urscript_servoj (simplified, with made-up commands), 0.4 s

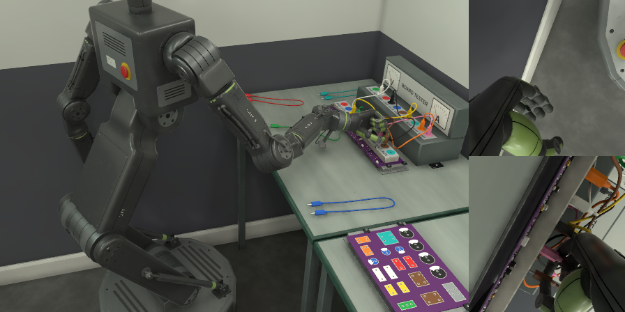R joints 23 30 -28 79 -43 -57 1, 588 -449 871, 22 -96 -20, 97 23 -3, 1, tips 18 35 107, 19 56 110, 6 46 63, -10 43 55, -22 42 51. L joints -34 11 -1 44 9 -29 37, -161 304 439, -69 -32 -65, -40 -58 71, 36, tips 15 -21 124, 21 -72 126, 4 -73 125, -12 -73 122, -27 -75 109. Torso joints 445. Base. Camera -602 -1142 1668, 53 64 -55, 77 -64 -1
right: servoj([0.3954, 0.5174, -0.4850, 1.3798, -0.7507, -1.0028, 0.0124])
right: rq_move(253)
right: set_thumb([0.018, 0.035, 0.107])
right: set_index([0.019, 0.056, 0.110])
right: set_middle([0.006, 0.046, 0.063])
right: set_ring([-0.010, 0.043, 0.055])
right: set_little([-0.022, 0.042, 0.051])
left: servoj([-0.5849, 0.1893, -0.0229, 0.7743, 0.1641, -0.5088, 0.6526])
left: rq_move(159)
left: set_thumb([0.015, -0.021, 0.124])
left: set_index([0.021, -0.072, 0.126])
left: set_middle([0.004, -0.073, 0.125])
left: set_ring([-0.012, -0.073, 0.122])
left: set_little([-0.027, -0.075, 0.109])
set_torso([0.445])
set_base([0.000, 0.000, 0.0000])

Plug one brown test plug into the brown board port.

right: servoj([0.3883, 0.5198, -0.4804, 1.3769, -0.7319, -0.9880, 0.0171])
right: rq_move(255)
right: set_thumb([0.020, 0.057, 0.092])
right: set_index([0.023, 0.034, 0.093])
right: set_middle([0.007, 0.046, 0.062])
right: set_little([-0.021, 0.041, 0.051])
left: servoj([-0.5861, 0.1891, -0.0224, 0.7774, 0.1627, -0.5109, 0.6538])
left: rq_move(158)
left: set_thumb([0.015, -0.021, 0.125])
left: set_little([-0.027, -0.076, 0.110])
set_base([0.000, 0.000, 0.0003])
